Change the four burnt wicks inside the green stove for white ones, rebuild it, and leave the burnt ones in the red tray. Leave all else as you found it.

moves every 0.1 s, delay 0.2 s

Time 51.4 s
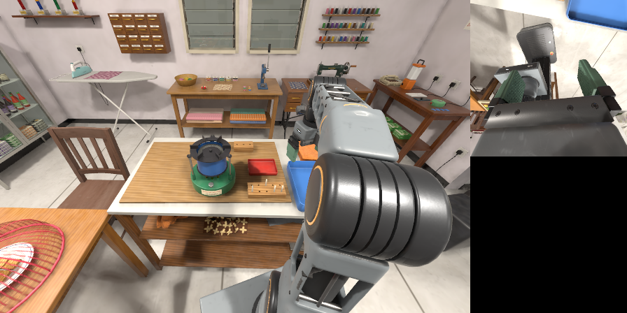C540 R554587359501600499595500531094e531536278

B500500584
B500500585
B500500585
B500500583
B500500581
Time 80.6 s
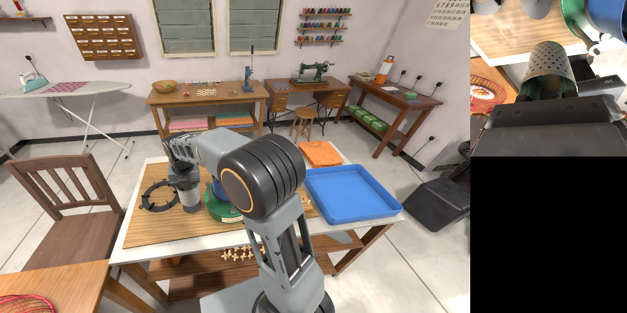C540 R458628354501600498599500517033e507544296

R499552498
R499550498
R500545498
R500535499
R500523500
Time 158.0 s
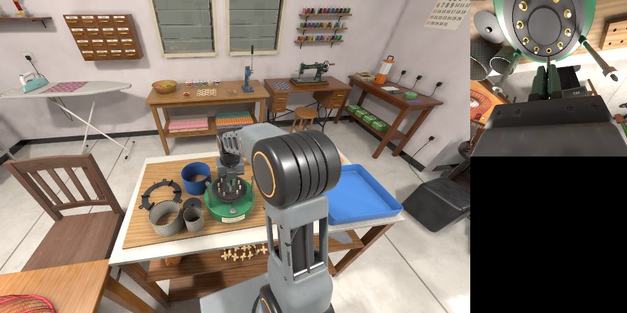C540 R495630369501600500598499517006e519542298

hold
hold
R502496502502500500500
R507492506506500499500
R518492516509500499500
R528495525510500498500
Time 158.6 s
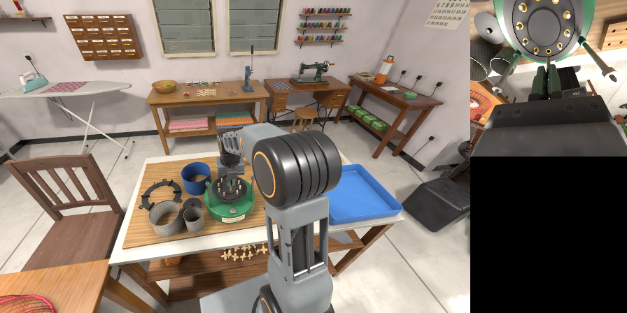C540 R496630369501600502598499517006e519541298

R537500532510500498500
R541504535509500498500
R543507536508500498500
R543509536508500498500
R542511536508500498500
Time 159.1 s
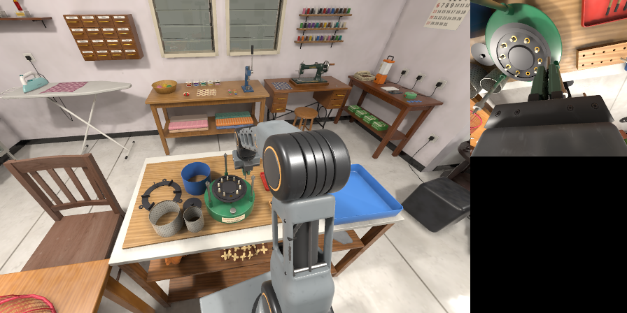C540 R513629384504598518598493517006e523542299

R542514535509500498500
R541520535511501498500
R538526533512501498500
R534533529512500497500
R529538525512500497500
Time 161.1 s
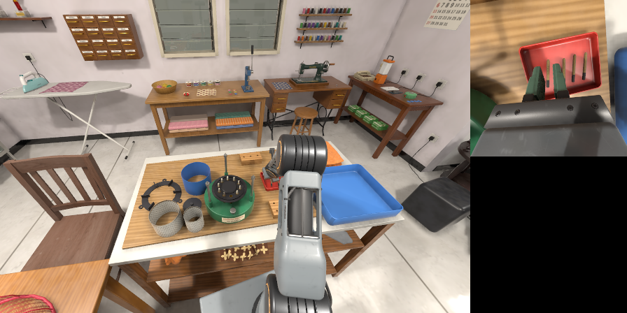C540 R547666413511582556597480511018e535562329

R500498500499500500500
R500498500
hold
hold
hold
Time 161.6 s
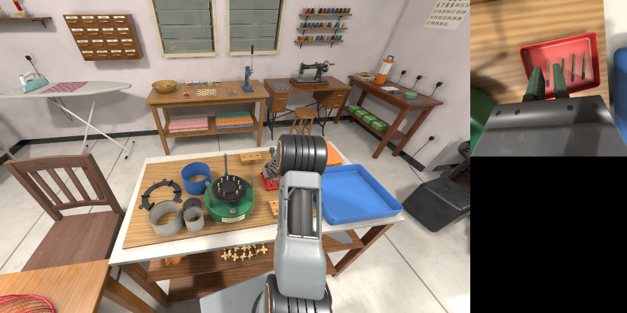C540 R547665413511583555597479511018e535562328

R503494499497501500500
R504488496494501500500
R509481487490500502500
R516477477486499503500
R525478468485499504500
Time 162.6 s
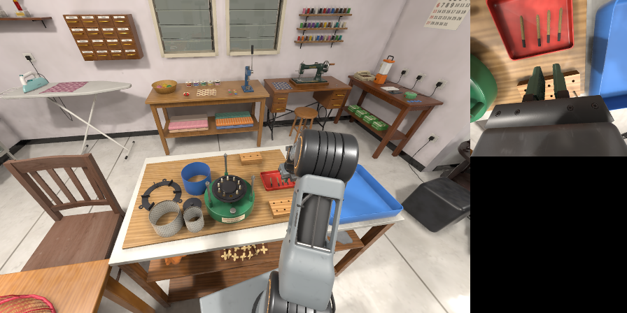C540 R563653393505596528598490516018e541553317

R534504458487500502500
R529506463487500502500
R520508475488500502500
R511509487490501501500
R505506495493501500500
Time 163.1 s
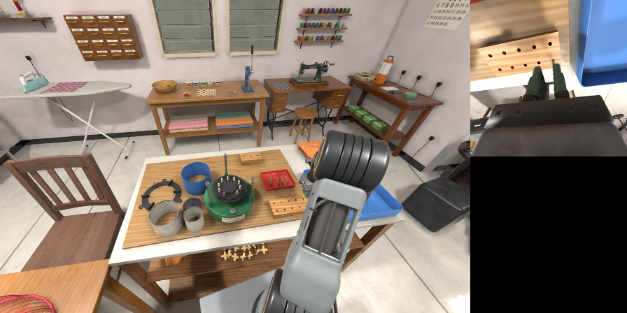C540 R579654372501600507598498518018e549550311

hold
hold
hold
hold
hold
hold
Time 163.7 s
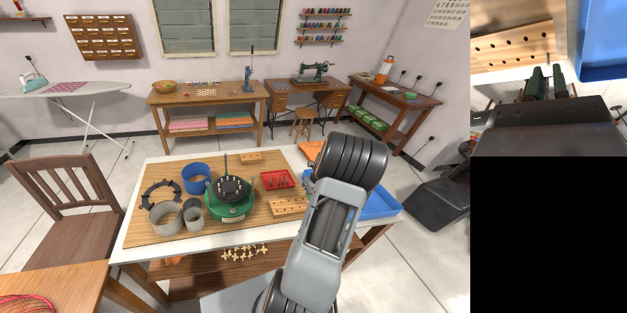C540 R581656370501600499599499517018e551552313

R499504500
R499508500
R499513500
R500516500501499500500
R500514501
R500509500500500500500
R500504500
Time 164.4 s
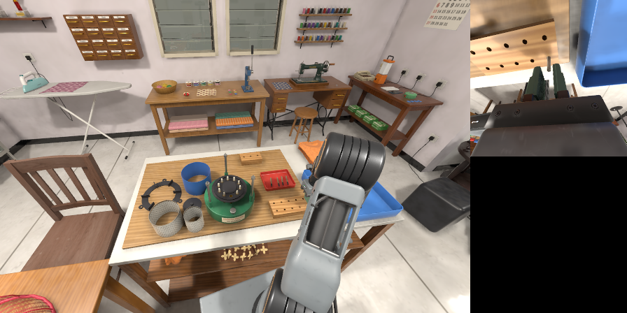C540 R581662370501600500598499518018e552555315

hold
R500500500
R500500500500500500482
hold
R500501500
hold
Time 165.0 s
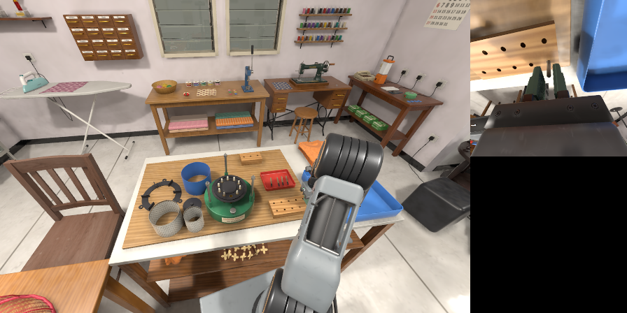C540 R581664370501600500598499518016e553555316

hold
hold
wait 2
R500495500
R500489500
R500481500
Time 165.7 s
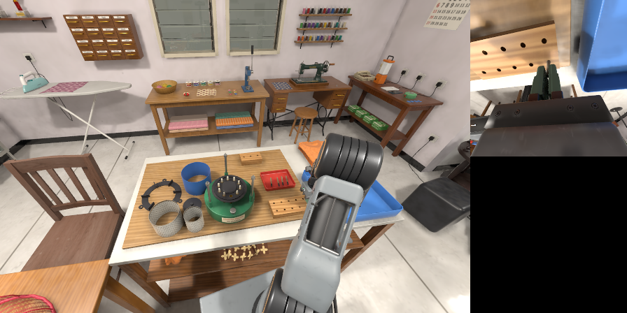C540 R581664370501600500598499518006e553555316

R499477501
R499478501
R500484500
R500492500
R500498500
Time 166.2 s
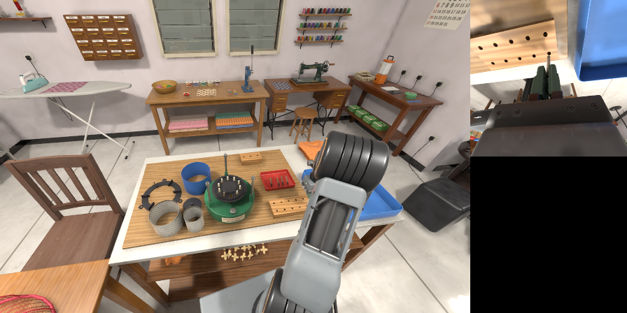C540 R581653370501600500598499518006e550551311

hold
hold
R500494500
R498486499
R490475496
R481468492
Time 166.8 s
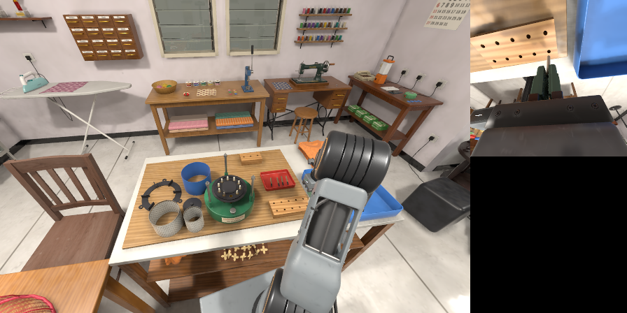C540 R581651370501600500598499517006e549550310

R469468487
R459473482
R453480480
R450486480
R449489482
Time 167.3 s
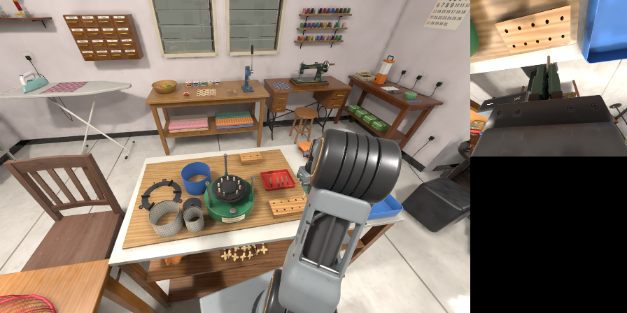C540 R568638365501600500598499517006e541542299

R448490485
R446490491
R445491496
R445491503
R446491508
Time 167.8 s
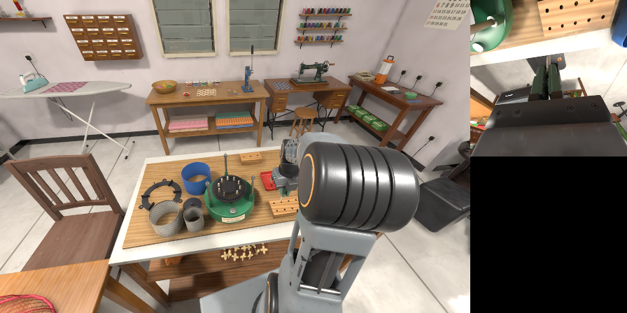C540 R539630357502600500598498517006e530537284

R447491513
R447492517500500502500
R448497519
R450503520
R459513516
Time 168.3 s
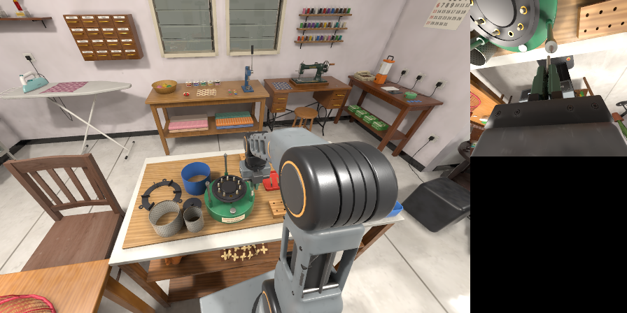C540 R513626361501600500598499517006e526538287

R470522512
R484523507
R494518503500500500500
R500509500
R500503500
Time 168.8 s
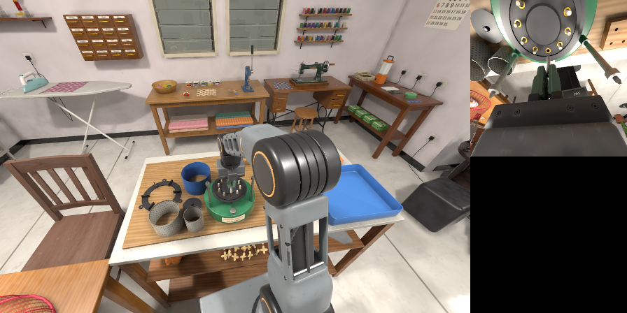C540 R495634368501600500598499517006e519542299

hold
hold
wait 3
R501503500
R502507501
R501510501
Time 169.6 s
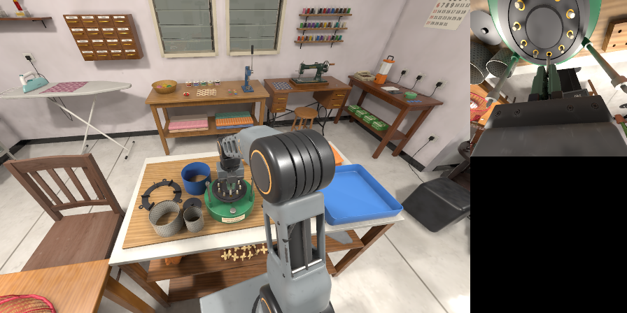C540 R495636368501600500598499517006e518542300

R500512500
R500516499
R501520500
R501522500
R501520500
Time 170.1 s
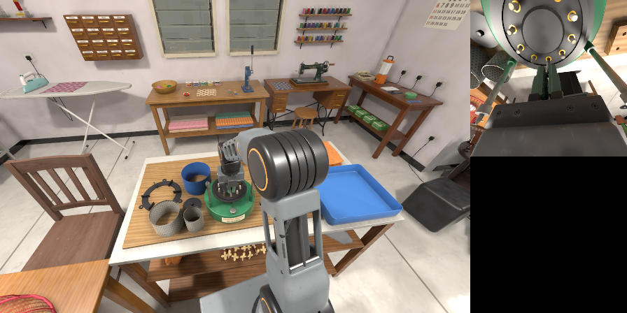C540 R495643369501600500598499518006e517544303

R501517500
R500514500
R500509500
hold
hold
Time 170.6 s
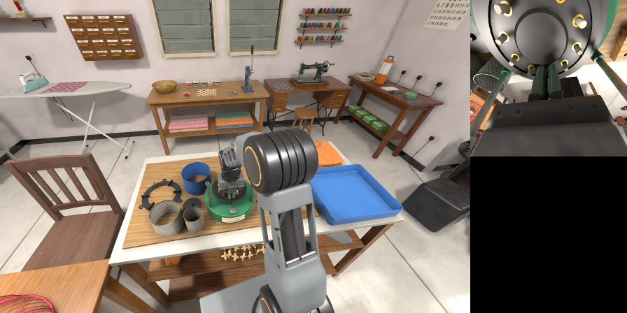C540 R495649369501600500598500518006e516546307

R501503500
R501502500500500500510
hold
R501501500
hold
hold
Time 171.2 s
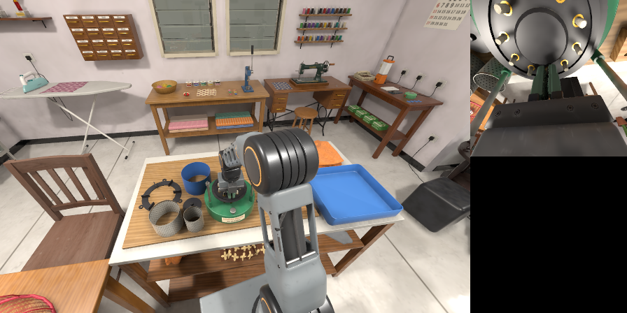C540 R495649369500600500598500518009e516546306

hold
hold
hold
R500494500
R499486501500500500506
R495475503
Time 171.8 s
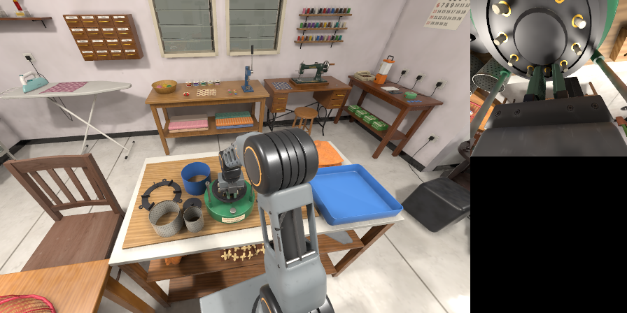C540 R495649368501600500598499518016e516546306

R489469508
R478474517
R469484525
R463495533499501500500
R463501538
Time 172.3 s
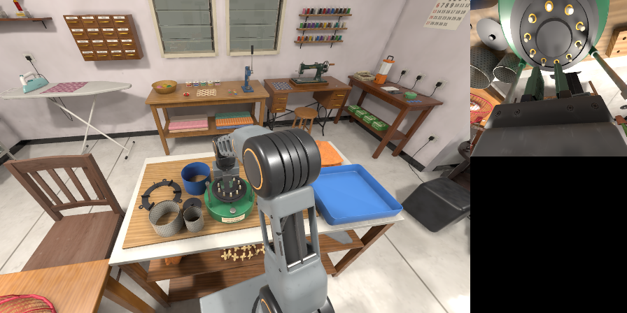C540 R487636375501600500598499517022e514546306

R467504543
R473505547
R480507550
R485511550
R490520541
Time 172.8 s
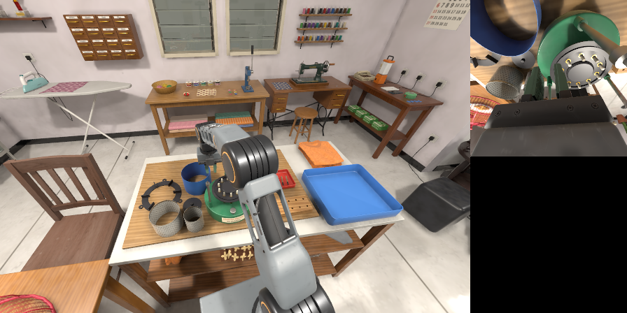C540 R472637396501600499599499516022e506559321

R494528529
R497526515
R500519506
R501509502501501500500
hold
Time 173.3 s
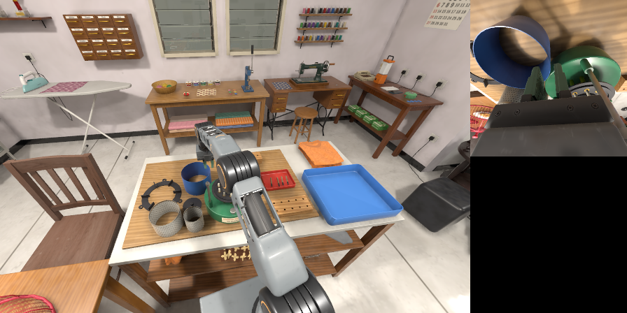C540 R468648411501600499599499516022e500582336

hold
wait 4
R500506500
R501514500
R501523500
R500526500
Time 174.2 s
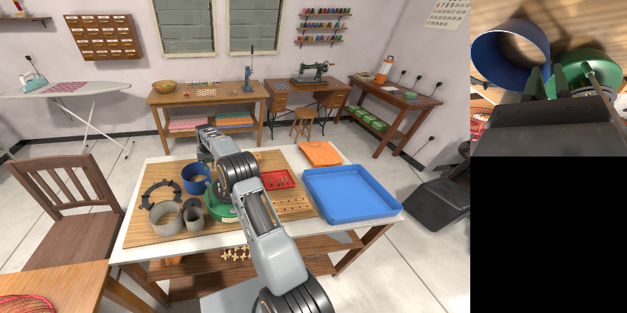C540 R468650412501600500599499516022e500582336

R500524500
R500517500
R501509500
R500503500
hold
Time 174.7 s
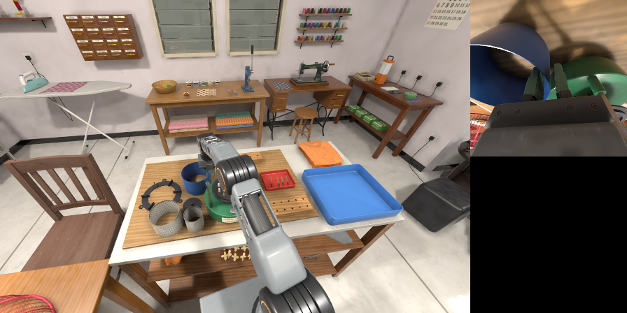C540 R468662412501600500599499516022e500587338

R500500500500500501478
hold
hold
R500500500
hold
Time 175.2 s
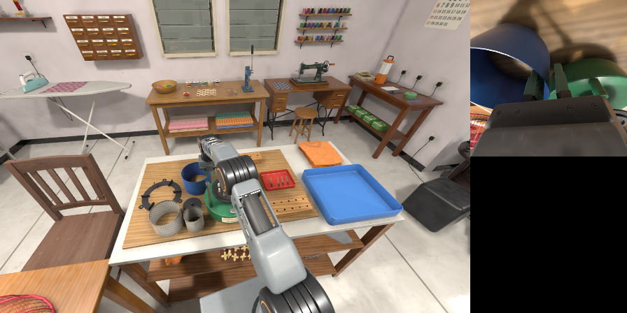C540 R468662412500600500599500516022e500587338

hold
hold
hold
hold
hold
R500496500
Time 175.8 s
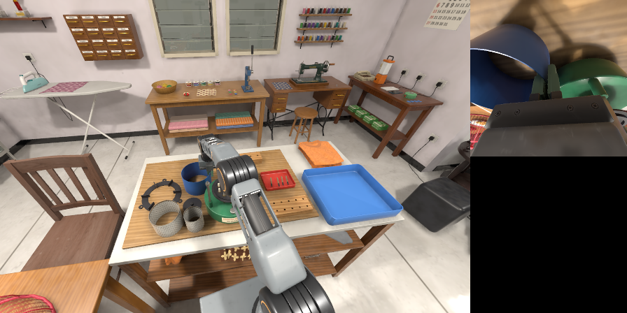C540 R468662412500600500599500516004e500587338

R500490500
R500482500
R500478500
R499480500
R499485500
R500492500
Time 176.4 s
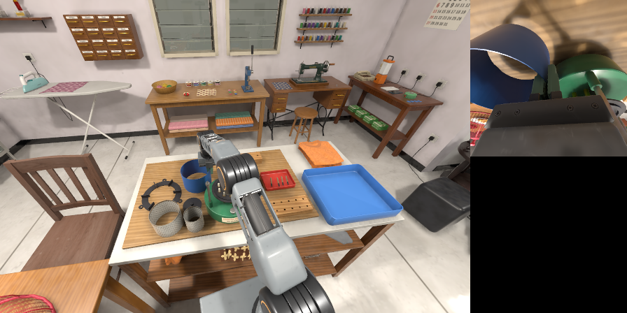C540 R468655412500600500599500516004e500584336

hold
hold
hold
R500493500
R500484500
R500470499
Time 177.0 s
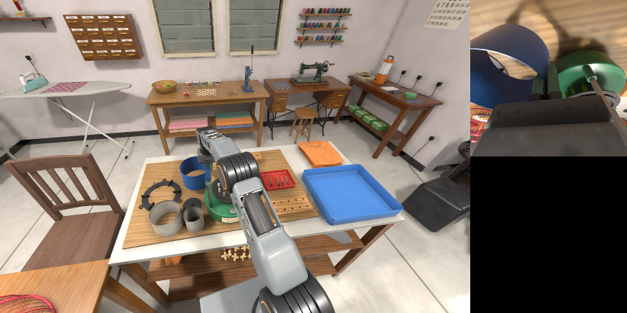C540 R468653412500600500599500516004e500583336

R502458498
R505449497500499500500
R508445495
R512445492
R516447489
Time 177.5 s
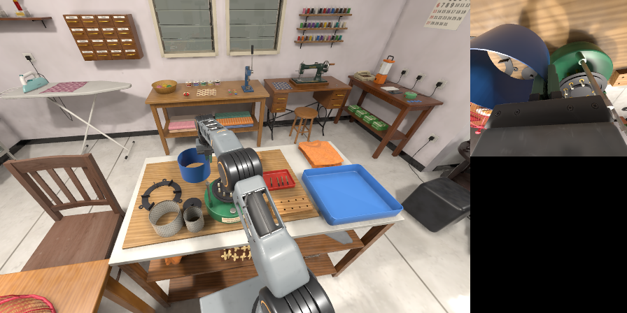C540 R469636411501600500599499516004e502577334

R522451485
R528455481
R535463477
R540471474
R544480472
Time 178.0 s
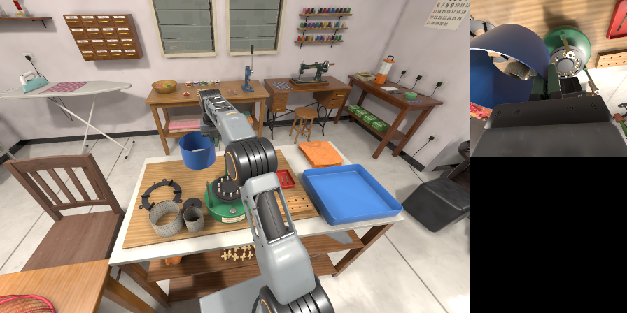C540 R479609404501600500599499516004e508562325

R546487470
R545497471500499500500
R541507473
R529522481
R517535489
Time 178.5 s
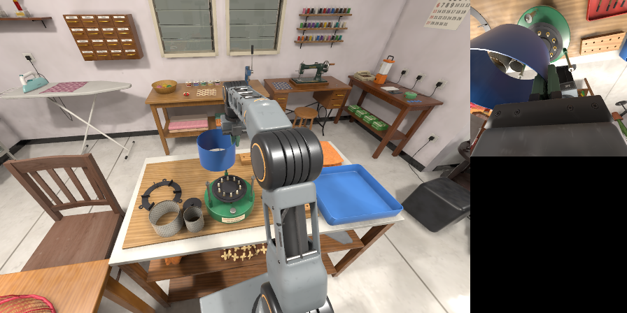C540 R504600388500600500598500517004e522544304

R507542496
R502543499
R501542500
R500540500
R500530500
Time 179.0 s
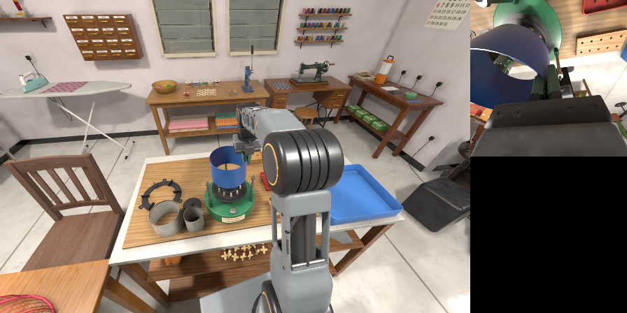C540 R510617384501600500598499517004e523544303

R500520500
R500508500
hold
R500499500
hold
